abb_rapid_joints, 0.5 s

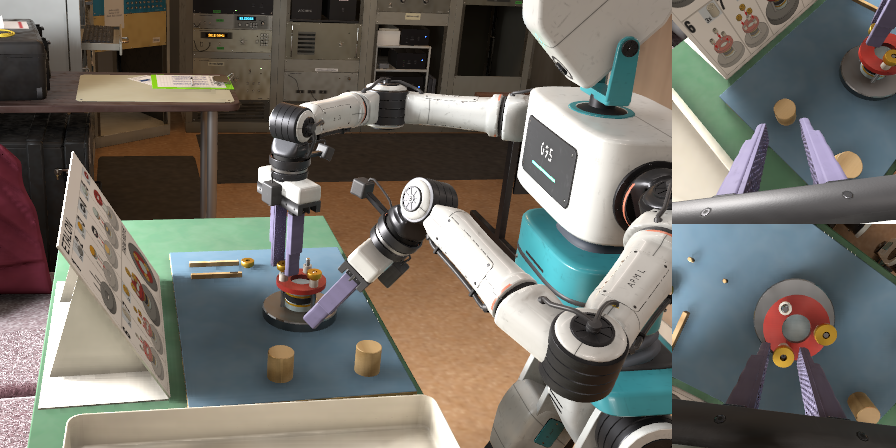R joints 88 26 -84 77 -93 94 -158, 543 -137 116, 0 0 -100, -48 88 0, 35. L joints 67 46 -63 120 -118 76 34, 509 105 151, 47 -33 -82, -57 -82 0, 41. Torso joints 357. Base. Camera 690 1236 766, -16 -91 -38, -99 14 7
T_ROB_R: MoveAbsJ [87.8,25.5,-84.1,76.7,-93.3,94.4,-157.7], vmax, fine, tool0;
T_ROB_R: g_MoveTo 35.3;
T_ROB_L: MoveAbsJ [67.3,46.1,-63.3,119.9,-118.2,76.5,33.8], vmax, fine, tool0;
T_ROB_L: g_MoveTo 41.0;
Set_torso [357.1];
Set_base [0.0,0.0,0.0];

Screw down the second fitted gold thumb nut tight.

T_ROB_R: MoveAbsJ [87.7,25.5,-83.9,76.6,-93.4,94.6,-146.2], vmax, fine, tool0;
T_ROB_R: g_MoveTo 13.3;
Set_base [0.1,0.0,0.0];
